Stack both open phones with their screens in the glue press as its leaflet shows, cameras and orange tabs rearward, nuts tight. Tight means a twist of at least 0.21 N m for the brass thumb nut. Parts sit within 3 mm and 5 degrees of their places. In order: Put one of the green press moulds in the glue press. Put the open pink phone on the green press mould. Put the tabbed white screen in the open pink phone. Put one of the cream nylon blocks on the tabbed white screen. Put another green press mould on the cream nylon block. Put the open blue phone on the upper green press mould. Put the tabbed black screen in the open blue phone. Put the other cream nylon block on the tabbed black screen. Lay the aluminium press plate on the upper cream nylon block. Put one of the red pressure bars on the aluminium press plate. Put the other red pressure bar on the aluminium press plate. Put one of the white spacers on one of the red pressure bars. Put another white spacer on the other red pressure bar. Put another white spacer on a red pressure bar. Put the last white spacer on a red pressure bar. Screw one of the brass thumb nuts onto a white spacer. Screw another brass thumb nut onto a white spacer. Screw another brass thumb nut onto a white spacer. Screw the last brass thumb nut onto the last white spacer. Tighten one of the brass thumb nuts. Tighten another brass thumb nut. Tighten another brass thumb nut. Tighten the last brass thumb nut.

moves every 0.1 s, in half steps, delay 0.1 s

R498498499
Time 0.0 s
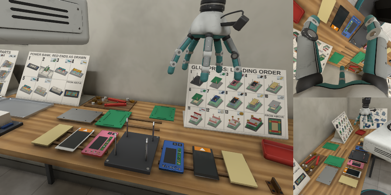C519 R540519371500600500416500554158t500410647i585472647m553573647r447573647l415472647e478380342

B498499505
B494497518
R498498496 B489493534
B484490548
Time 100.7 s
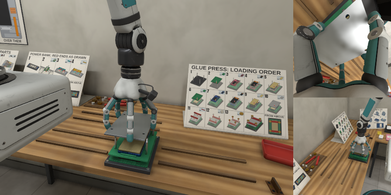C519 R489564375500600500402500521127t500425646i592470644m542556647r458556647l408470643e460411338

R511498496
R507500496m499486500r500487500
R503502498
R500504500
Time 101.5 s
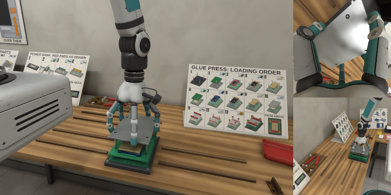C519 R491566375500600500402500521127t500425646i592470644m542555647r458555647l408470643e462412339

R501510497
R501510497
R499510498
R499506498
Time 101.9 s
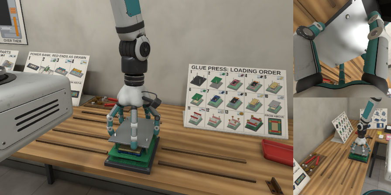C519 R491569375500600500402500521127t500425646i592470644m542555647r458555647l408470643e464414341

hold
hold
R501512497
R501528497t500518501m500486500r499488500
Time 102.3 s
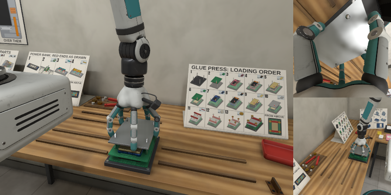C519 R491570375500600500402500521127t500425646i592470644m542555647r458555647l408470643e465414342

R499526498
R499518498t500514501i498501501m500490500r501492500l502501501
Rt500505500i499500500m500497500r500497500l501500500
Rt500500499i499500500m500501500r500501500l501500500
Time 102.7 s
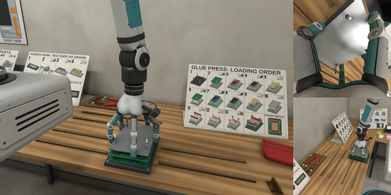C519 R491575375500600500402500521127t500425646i592470644m542555647r458556647l408470643e468418346

Rt500499500i499500500l501500500
Rm501501500r499501500l500500501
Rt500500501i499500501
Rt500498501m503502500r497502500l501500501
Rt500495500i506498497m504506500r496506500l495498497
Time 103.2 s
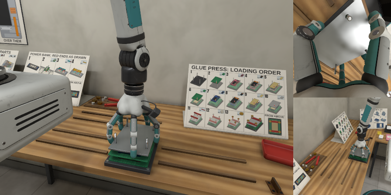C519 R491575375500600500402500521131t500422646i593470643m542557647r457557647l407470643e468418346

Rt500494500i513496492m505507500r496507500l490497494
Rt500497500i514496491l485495490
Rt500500501i512496491m501503500l487496491
Rt500502500i508497493l490497492
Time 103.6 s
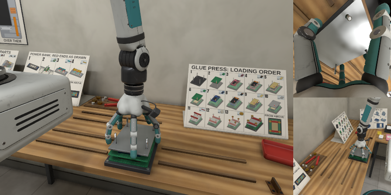C519 R491575375500600500402500521145t500417647i605466636m547564647r453564647l395466636e468418346

Rt500503500i506498495
Rl497499497
hold
Ri501500499
R499490498l498499498
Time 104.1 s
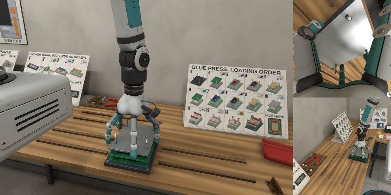C519 R491575375500600500402500521144t500420647i612464630m547565647r453564647l389464631e468418346

R500478500t500501500m499499500r501499500
R498468504500502500500t500504500m497496500r503497500
R495464512500506500500t500508500m495493500r505494500l499500499
R490464524500514500500t500510500m494492500r506492500
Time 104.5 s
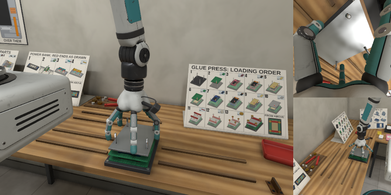C519 R491571376500600500402500522141t500422647i613464629m546564647r454563647l388463630e466415344

R488466536500520500500t500509500m494491500r506491500
R485470550501522502500t500506500m494491500r506491500
R481476556501524502500t500505500m493491500r507491500
R481482559500526500500t500505500m493491500r507491500
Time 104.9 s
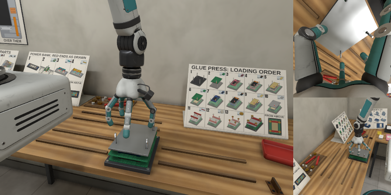C519 R488564384500600500406500535117t500433647i613464629m539553647r461553647l389464631e460413342

R479488560500526500500t500507500m493491500r507491500
R479492560501526502500t500508500m493490500r507491500
R479492560501524502500t500508500m493490500r507490500
R480494562500524500500t500508500m493490500r507490500
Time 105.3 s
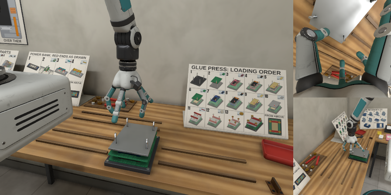C519 R484561398500600500415500553094t500440647i613464629m531543647r469543647l389464631e457414347

R480496562500526500500t500509500m493490500r507490500
R480498562501526502500t500510500m493490500r507490500
R479498560503524501500t500510500m493490500r507490500
R479498560503524501500t500511500m493491500r507490500
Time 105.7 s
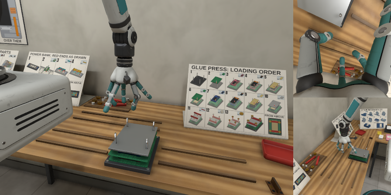C519 R479561412500600500427500569068t500451647i613464629m522531647r478531647l389464631e455418354

R480498562500526500500t500511500m493491500r507491500
R480498562500526500500t500511500m496495500r504495500
R480498562501524502500t500511499m497495499r503496499
R482498561501524502500t500511499
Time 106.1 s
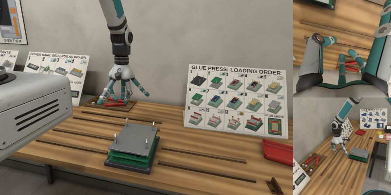C519 R474561426500600500442501582042t500465647i613464629m515521647r485521647l389464631e453422361

R479498560502526499500t500502499r502497499
R479498560502526499500t500503498i497501502m496495498r504495498l499500499
R480498562501524502500t500501500i500499500m499500500r500499500l498499498
R482500561501524502500t500503501i501500499
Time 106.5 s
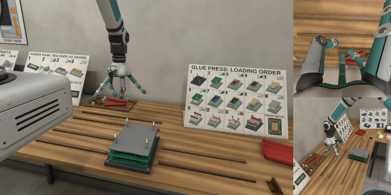C519 R470561440500600500460500592031t500472646i612464630m513518646r488518646l389464631e451428368

R482502558502524499500m502502501
R481506556502520499500m501501500
R480508555501516502500t500504498i500499500m498497498r502497498l500501500
R485512550501510502500t500501500i503499497m500500501r500501500l499500499
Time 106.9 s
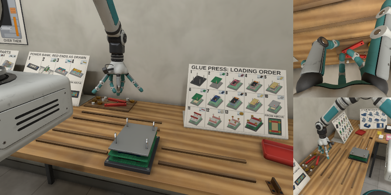C519 R465562454500600500476500597030t500475646i610465632m513518646r487518646l388463630e449436375

R485518547t500502500i503499497m499499500r501499500l499500499
R485524543t500506498i500501500m497496498r503496498l501500500
R488526536t500500501i503499497m501501501r499501501l497499497
R492532530m502502501
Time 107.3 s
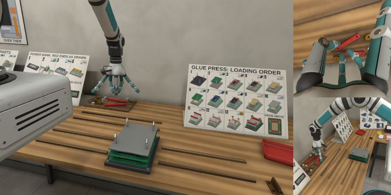C519 R461566465500600500481500598025t500479646i610465632m512516646r488516646l390465632e448446382

R492536523i504498496l496499496
R496534514l496499496
R499530507l497499497
R499526503l498499498
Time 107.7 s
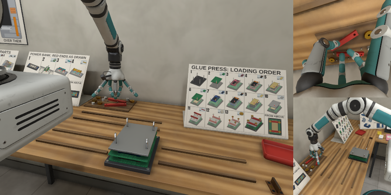C519 R459574471500600500481500598029t500477647i611464631m513518647r487518647l390465632e447455386

R500518500l498499498
R501508497l497499497
hold
hold
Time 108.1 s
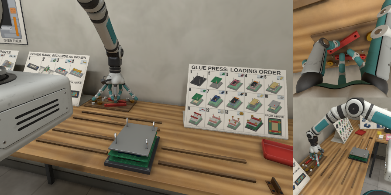C519 R459578472500600500481500598029t500477647i611464631m514518647r487518647l389464631e447458388

hold
hold
hold
R503498498
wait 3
R500510496500498500500
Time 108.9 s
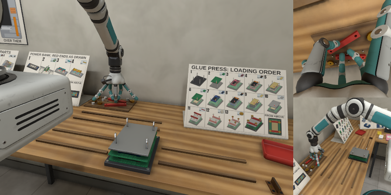C519 R460578472500600500481500598029t500477647i611464631m514518647r487518647l389464631e447458388

R500524496
R500528496
R501524497
R502512499
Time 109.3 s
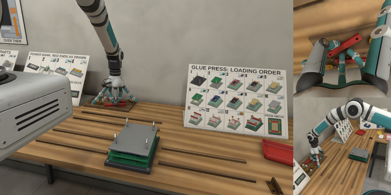C519 R459583471500600500480500598029t500477647i611464631m514518647r487518647l389464631e447461389

hold
R501498497
Rt500503500m499498500r501499500l498499498
Rt500506500m497496500r503496500
hold
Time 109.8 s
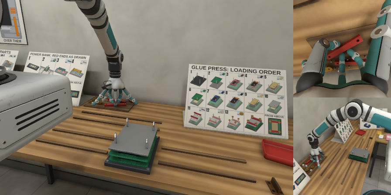C519 R459585472500600500480500598027t500479647i611464631m513518647r487518647l388464630e447462389

Rt500506500m496496500r503496500
Rt500506500m496495500r503495500
Rt500502499m499499499r501499499
Rt500506496i500500499m498495497r503495497l501500501
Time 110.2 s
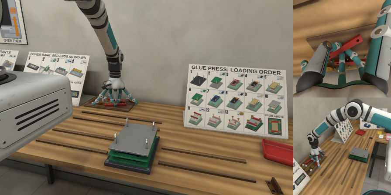C519 R459584472500600500480500598018t500484648i611464631m510514648r490514648l387463629e447462389

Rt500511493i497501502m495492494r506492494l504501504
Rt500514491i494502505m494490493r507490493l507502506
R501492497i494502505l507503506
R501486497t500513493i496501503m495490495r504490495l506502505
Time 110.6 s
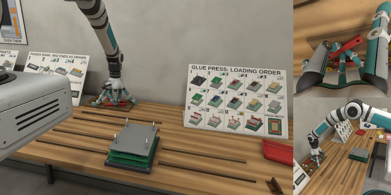C519 R459585471500600500480500598015t500485646i604466637m508514646r492514646l392465634e447462389

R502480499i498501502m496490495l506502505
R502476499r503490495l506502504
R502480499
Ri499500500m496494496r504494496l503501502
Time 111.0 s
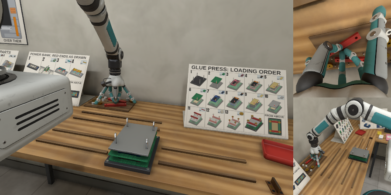C519 R459581472500600500480500598002t500493642i600467640m507507643r493507643l400467639e447460388

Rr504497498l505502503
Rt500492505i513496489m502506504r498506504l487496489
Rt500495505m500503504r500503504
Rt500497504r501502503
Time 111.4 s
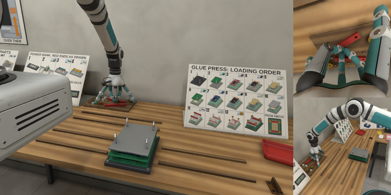C519 R459580472500600500480500598005t500491644i605466636m507509645r493509645l397467637e447459388

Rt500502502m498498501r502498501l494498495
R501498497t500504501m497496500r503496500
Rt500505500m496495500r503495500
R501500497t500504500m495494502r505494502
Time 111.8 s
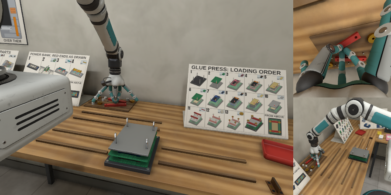C519 R459580472500600500480500598003t500492647i613464629m507508647r493508647l387463629e447459388

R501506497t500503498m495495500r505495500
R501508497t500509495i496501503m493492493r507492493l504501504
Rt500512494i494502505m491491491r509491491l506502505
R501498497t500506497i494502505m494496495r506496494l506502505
